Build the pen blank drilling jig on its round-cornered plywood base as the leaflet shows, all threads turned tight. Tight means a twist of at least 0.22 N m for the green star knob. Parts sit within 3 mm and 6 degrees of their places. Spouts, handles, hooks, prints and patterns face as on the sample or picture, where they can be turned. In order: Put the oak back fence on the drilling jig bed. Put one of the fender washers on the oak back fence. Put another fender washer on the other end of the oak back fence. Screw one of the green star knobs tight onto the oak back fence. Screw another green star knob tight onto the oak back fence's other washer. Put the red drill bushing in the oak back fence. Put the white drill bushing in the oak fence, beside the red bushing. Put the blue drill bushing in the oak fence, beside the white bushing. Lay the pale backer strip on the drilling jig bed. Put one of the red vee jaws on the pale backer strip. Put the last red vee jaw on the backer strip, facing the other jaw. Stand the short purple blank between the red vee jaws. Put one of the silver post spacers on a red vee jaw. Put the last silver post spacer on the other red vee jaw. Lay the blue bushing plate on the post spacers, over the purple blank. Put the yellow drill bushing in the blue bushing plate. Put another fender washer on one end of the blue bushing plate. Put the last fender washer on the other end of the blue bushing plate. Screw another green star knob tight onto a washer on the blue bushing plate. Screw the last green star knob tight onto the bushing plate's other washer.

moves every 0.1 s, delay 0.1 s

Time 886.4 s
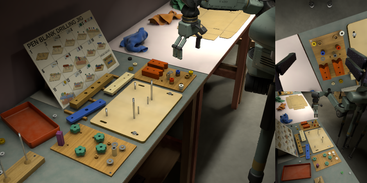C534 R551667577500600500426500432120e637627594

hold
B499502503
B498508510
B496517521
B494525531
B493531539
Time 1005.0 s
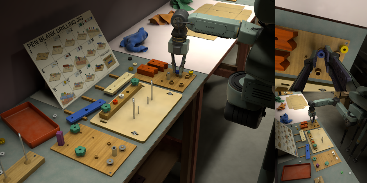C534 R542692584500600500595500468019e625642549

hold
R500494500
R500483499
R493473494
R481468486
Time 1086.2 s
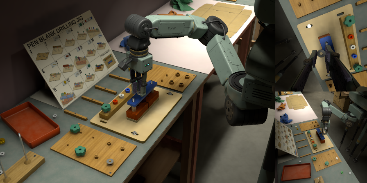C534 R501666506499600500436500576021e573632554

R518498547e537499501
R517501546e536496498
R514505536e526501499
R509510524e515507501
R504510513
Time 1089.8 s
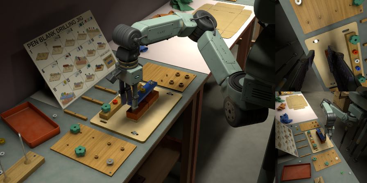C534 R491667484500600501436500577035e555624545

R478503449e453503472
R478505448e451508469
R479509450e457507469
R481520455
R484529463
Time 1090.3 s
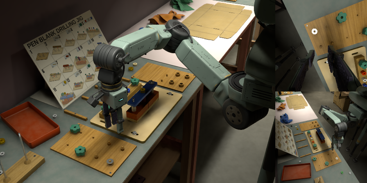C534 R479670456500600501436500577035e529626529

R490532477
R496526492
R500515499
hold
hold
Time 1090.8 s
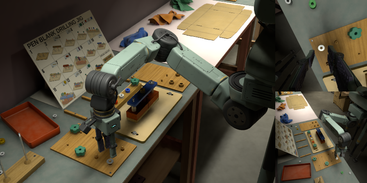C534 R475683445500600500436500577035e520631522

hold
R500507501
R500515501
R499520500
R499520500
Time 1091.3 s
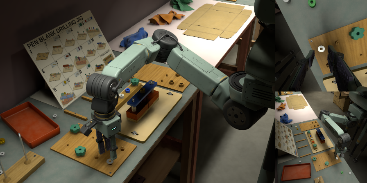C534 R475686445500600500436500577035e520632523

R500516500
R501511500
hold
R500502500
hold
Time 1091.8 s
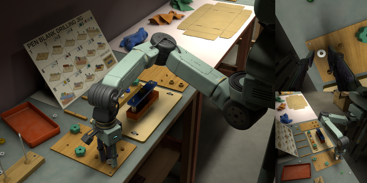C534 R475694445500600500436500577035e519635524

hold
R500500500500500500465
hold
hold
hold
hold
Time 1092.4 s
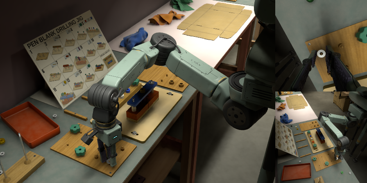C534 R475694445500600500436500577022e519635524

hold
hold
hold
R500498500
R500490501
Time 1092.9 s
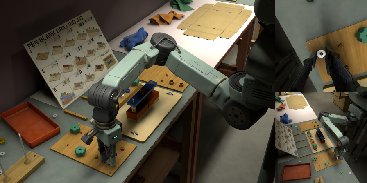C534 R475694445500600500436500577021e519635524

R501482504
R505476515
R509473527
R512474537
R514479542
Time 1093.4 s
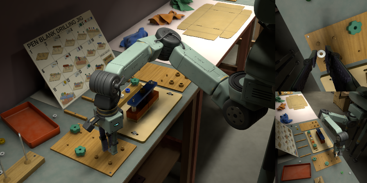C534 R477684452499600500436500577021e525631528

R515481544
R515482545
R515482545
R514482544
R514483545
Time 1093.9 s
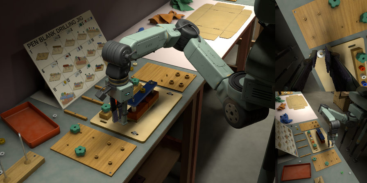C534 R484673475499600500436500577021e543630542

R515484545
R514487544
R513492541
R509503529e522503508
R505511517e518496503
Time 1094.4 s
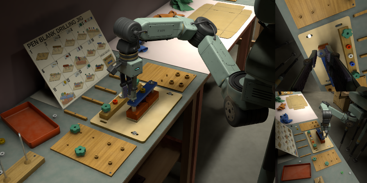C534 R492665499499600500436500577021e561632551

R502509506e510495500
R501503502e504497500
R500500500
hold
R500501500
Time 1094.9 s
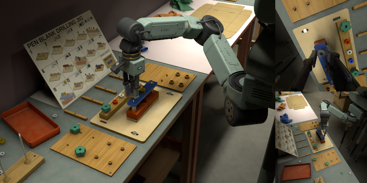C534 R493668503500600500436500577021e566631552

R500504500
R499508500
R499509500
R500508500
R501507500
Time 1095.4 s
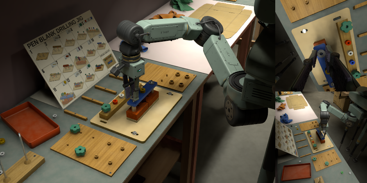C534 R493671504500600500436500577021e566632553

R500508500
hold
hold
R500500500
hold
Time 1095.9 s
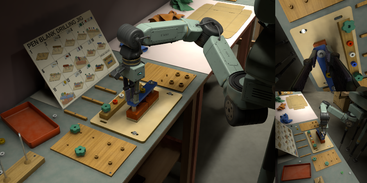C534 R493674503500600500436500577021e566634553

R500500500500500500527
R500500500
hold
hold
hold
hold
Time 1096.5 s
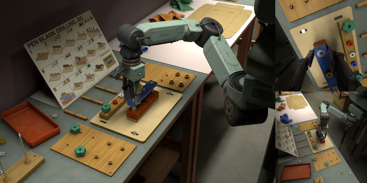C534 R493674503500600500436500577041e566634553

R500498500
R498490499500497500500
R492482498500492500500
R477484493500477500500
R463491489500462499500
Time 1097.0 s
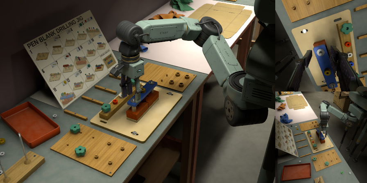C534 R492670503500600500432500573048e564632552

R454501486500454499500e454501482
R452508486500452500500e459501481
R453510486500451501500
R451512485500450501500e459506477
R451512486500451501500e465501475
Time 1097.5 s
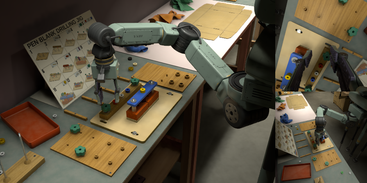C534 R469670496501600500400501499048e540635543

R452511486500451502500
R453515486500452502500
R458519488500457501500
R470521492500470501500
R482519495500482501500
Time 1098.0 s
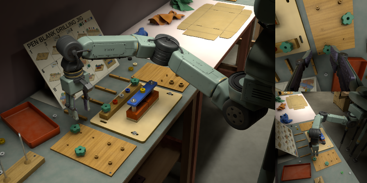C534 R444677488501600500437501423048e521640528

R492512498501492501500
R498504499
R500500500500500501500
hold
R500501501
